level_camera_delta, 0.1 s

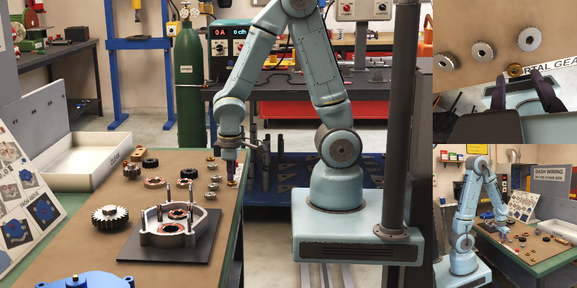R 23 519 1367, -1 100 0, 17 0 99, 40. Base. Camera 563, -1 30 95, 100 3 0

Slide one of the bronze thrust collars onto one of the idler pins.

R501515502 B500500500
